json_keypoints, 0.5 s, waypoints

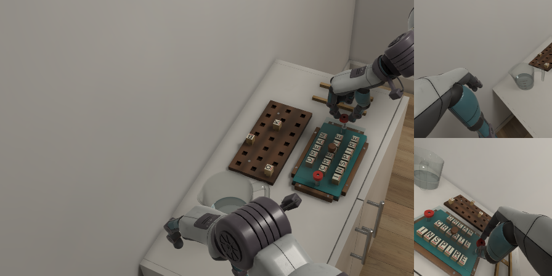R 616 -38 103, 2 2 -100, 96 29 3, 7, tips 21 38 153, 23 77 155, 9 55 79. L 537 570 307, 0 1 -100, -100 0 0, 119, tips 22 14 152, 30 -130 154, 6 -130 154. Camera 138 923 1242, 48 -45 -75, -76 -64 -9
{"right": {"points": [613.3, -40.1, 222.6, 602.8, -41.6, 102.2, 629.0, -33.7, 103.0], "thumb": [21.1, 38.2, 153.0], "index": [23.5, 77.0, 154.9], "middle": [8.8, 54.9, 79.0]}, "left": {"points": [536.9, 568.8, 427.5, 467.7, 569.7, 307.3, 606.7, 569.5, 307.6], "thumb": [21.5, 13.7, 151.9], "index": [29.9, -129.7, 153.6], "middle": [5.8, -130.2, 154.5]}}

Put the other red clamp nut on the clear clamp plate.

{"right": {"points": [616.8, -51.9, 205.0, 610.8, -52.6, 84.7, 629.9, -46.8, 85.4], "thumb": [22.2, 46.2, 150.8], "index": [24.6, 68.3, 152.7], "middle": [8.8, 54.9, 78.9]}, "left": {"points": [537.1, 569.2, 427.1, 467.7, 570.3, 307.1, 606.7, 570.1, 307.1]}}
